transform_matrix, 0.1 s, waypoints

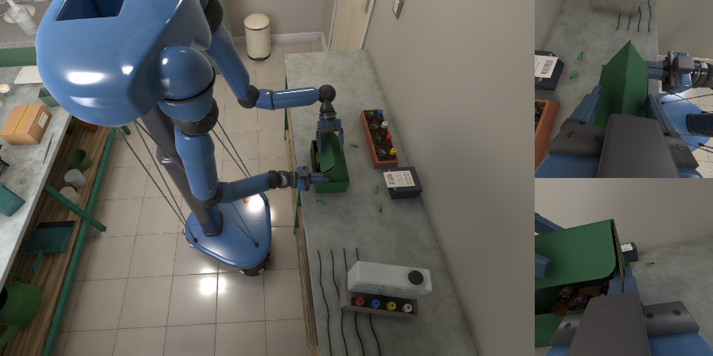R 487 -113 114, 100 -3 0, -3 -100 0, 6. L 513 -13 174, 6 -73 -69, -99 4 -13, 77. Base. Camera 249 -732 1161, -1 52 -85, 100 -5 -4
right matrix: 0.002 -0.033 0.999 0.487 0.001 -0.999 -0.033 -0.113 1.000 0.001 -0.002 0.114; gripper: 0.006
left matrix: -0.121 -0.991 0.060 0.513 -0.687 0.040 -0.726 -0.013 0.717 -0.129 -0.685 0.174; gripper: 0.077
base: 0.000 0.000 0.000

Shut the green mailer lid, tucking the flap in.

right matrix: 0.003 -0.039 0.999 0.487 -0.002 -0.999 -0.039 -0.113 1.000 -0.001 -0.003 0.114; gripper: 0.004
left matrix: -0.133 -0.988 0.082 0.515 -0.687 0.032 -0.726 -0.013 0.714 -0.153 -0.683 0.172; gripper: 0.050
base: 0.000 0.001 0.000
